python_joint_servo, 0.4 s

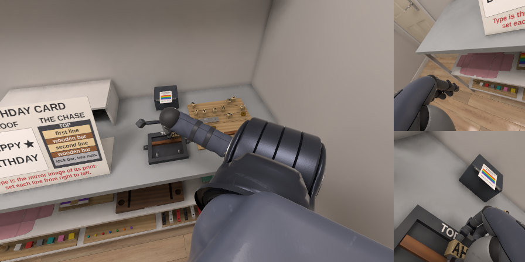R joints -4 35 6 106 7 -80 54, 459 -473 35, 1 1 -100, 64 -77 0, 13, tips 15 27 124, 15 65 125, 7 45 62, -10 43 55, -22 42 51. L joints 57 46 -70 95 38 -62 54, 611 227 99, 0 0 -100, -100 0 0, 96, tips 15 12 123, 21 -106 124, 4 -106 125, -13 -107 122, -28 -104 102. Torso joints 795. Base. Head -60 48. Camera 89 -68 654, 33 -58 -75, -87 -50 0
right.servo_j([-0.062, 0.619, 0.098, 1.852, 0.123, -1.403, 0.947])
right.gripper.move(0.013)
right.move_thumb(0.015, 0.027, 0.124)
right.move_index(0.015, 0.065, 0.125)
right.move_middle(0.007, 0.045, 0.062)
right.move_ring(-0.010, 0.043, 0.055)
right.move_little(-0.022, 0.042, 0.051)
left.servo_j([0.996, 0.806, -1.229, 1.658, 0.671, -1.088, 0.936])
left.gripper.move(0.096)
left.move_thumb(0.015, 0.012, 0.123)
left.move_index(0.021, -0.106, 0.124)
left.move_middle(0.004, -0.106, 0.125)
left.move_ring(-0.013, -0.107, 0.122)
left.move_little(-0.028, -0.104, 0.102)
torso.move(0.795)
base.move(0.000, 0.000, 0.000)
head.move(-1.053, 0.842)

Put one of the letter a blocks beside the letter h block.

right.gripper.move(0.017)
right.move_thumb(0.015, 0.025, 0.124)
right.move_index(0.015, 0.069, 0.125)
right.move_middle(0.007, 0.044, 0.067)
right.move_ring(-0.010, 0.041, 0.059)
right.move_little(-0.022, 0.041, 0.055)
head.move(-1.051, 0.842)
